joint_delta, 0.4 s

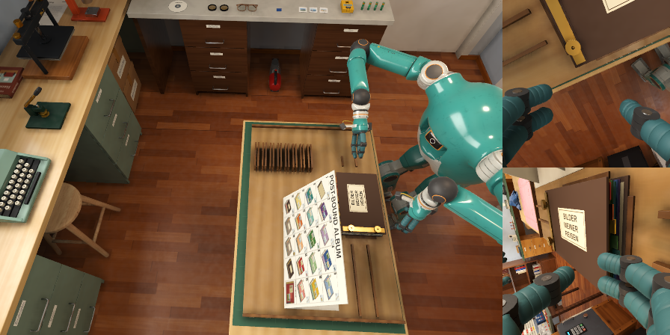R joints 91 72 -57 125 -87 33 -5, 476 3 913, 20 84 -51, -14 -49 -86, 20, tips 0 -19 145, 12 18 147, -12 18 146. L joints 137 94 -84 108 -67 100 -87, 461 315 995, 0 0 -100, -67 -74 0, 60, tips 0 39 146, 12 -38 146, -12 -38 147. Torso joints 347. Base. Camera 1051 547 2002, -10 -47 -88, -98 21 0

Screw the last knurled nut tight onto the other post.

done
